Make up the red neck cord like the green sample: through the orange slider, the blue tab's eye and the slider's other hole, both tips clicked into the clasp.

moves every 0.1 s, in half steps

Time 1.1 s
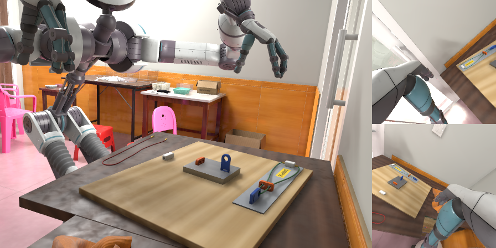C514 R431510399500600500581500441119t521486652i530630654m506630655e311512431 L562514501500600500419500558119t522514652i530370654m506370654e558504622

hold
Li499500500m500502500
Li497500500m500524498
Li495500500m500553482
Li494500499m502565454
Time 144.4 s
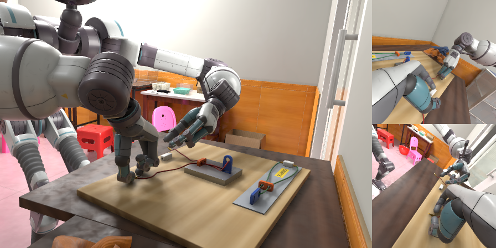C514 R475574406500600501551500586002t524542633i527575636m509554592e357518396 L496562447421556474469500595015t522467653i523417655m508446593e536523600

R500500498t500503500i501495500
Rt500503500i501495500
Rt500503500i500495500
Rt500504500i500495500
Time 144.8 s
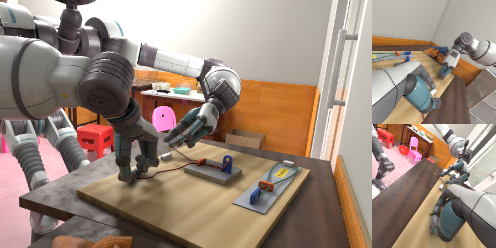C514 R475574406500600500551500586000t524545634i528568635m509554592e357518396 L496562447421556474469500595015t522467653i523417655m508446593e536523600

Rt500504500
Rt500504500
R500498500t500501499i500498499
R502490502t501502497i501496497m500500498
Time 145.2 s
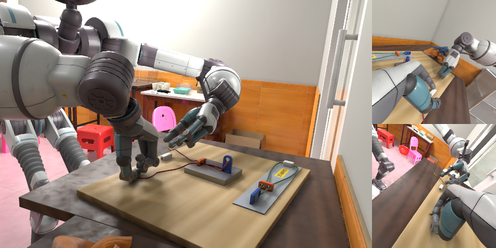C514 R475574406500600500551500586000t524548634i527567636m509554592e357518396 L496562447421556474469500595015t522467653i523417655m508446593e536523600

R504482502t501504497i501494496m500499496
R506476504
R506478502m500500496e506484498
R504486502m500500496
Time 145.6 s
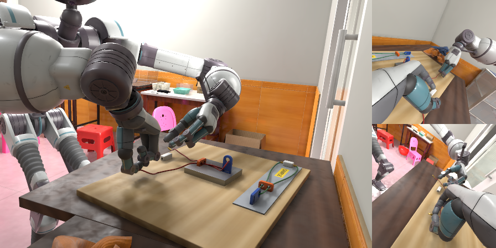C514 R476570407500600500551500586000t524547633i528566635m509553588e358516396 L496562447421556474469500595015t522467653i523417655m508446593e536523600

R502494500m500500496
Rm500500496
hold
Rm500500496
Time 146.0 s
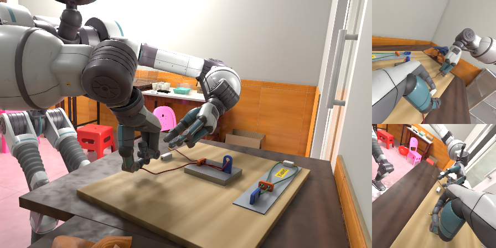C514 R477569406500600500551500586000t524547633i528566635m509554583e358515396 L496562447421556474469500595015t522467653i523417655m508446593e536523600

hold
hold
R503498510500504500500m500502498
R507496521500510500500
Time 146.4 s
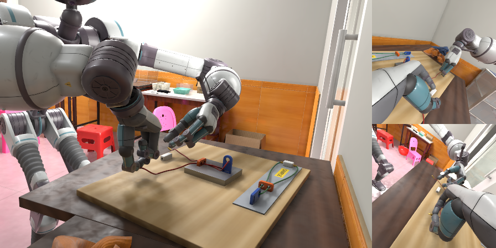C514 R477569407500600500551500586000t524547633i528566635m509554580e358515396 L496562447421556474469500595015t522467653i523417655m508446593e536523600

R506496525498526500500
R505498518498542500500 L500500500
R503498514500554500500e452490497
R503498514500558498500e450484496
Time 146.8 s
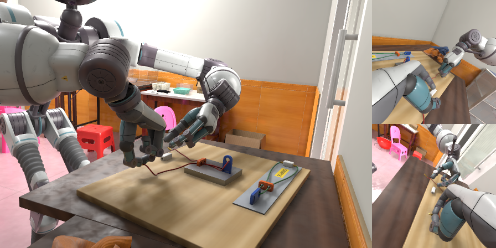C514 R478568411499600500571501570000t524547633i528566635m509556579e352514395 L496562447421556474469500595015t522467653i523417655m508446593e536523600

R503496516500560498500e454480497
R505498516500560498500e460480497
R505498516500560498500e466476498
R503500514500560498500e474484500
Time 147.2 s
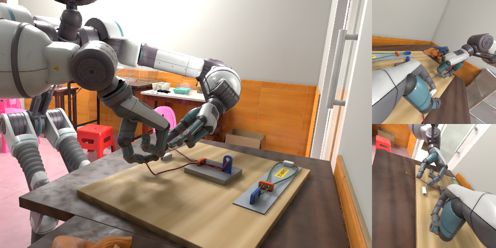C514 R479568414499600500594501535000t524547633i528566635m509556579e345510394 L496562447421556474469500595015t522467653i523417655m508446593e536524600

R503500516498560496500e478488500
R505502518498560494500e486494501
R504506522499560492500e492500499
R506506523501558492500e502508500
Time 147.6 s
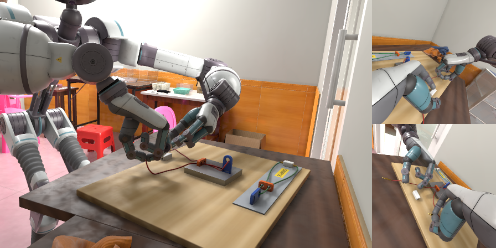C514 R480568418502600500600498494000t524547633i528566635m509556579e342508395 L496562447421556474469500595015t522467653i523417655m508446593e536523600

R504510522501558492500e514518501
R506508523499560492500e522518500
R504510522499558492500e532518500
R507508521498554494500
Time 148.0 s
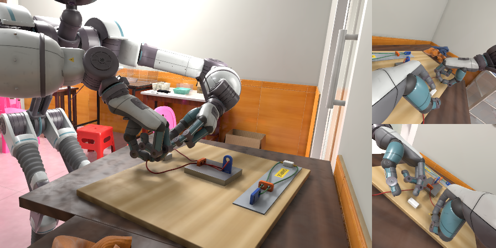C514 R481570422507600499589493454000t524547633i528566635m509556579e345512395 L496562447421556474469500595015t522467653i523417655m508446593e536524600

R505508516498544496500
R503508512498534498500
R502504506498520498500
hold
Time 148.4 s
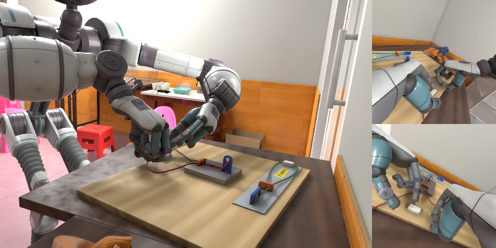C514 R482571425509600497575491434000t524547633i528566635m509556579e352515395 L496562447421556474469500595015t522467653i523417655m508446593e536524600

hold
hold
hold
hold
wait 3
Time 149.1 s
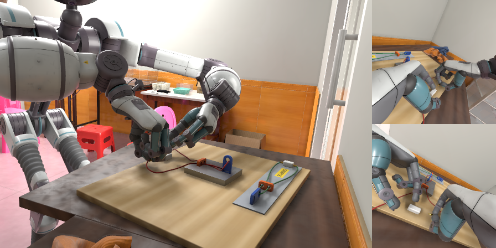C514 R482571425509600496574491434000t524547633i528566635m509556579e352515395 L496562447421556474469500595015t522467653i523417655m508446593e536524600

R500502502510494495500 L498504498500488500500
R500504504521490489500 L496506496500476500500e505458510
R498504502521492487500 L496504496500476498500
R498502500515494491500 L496502496500482498500
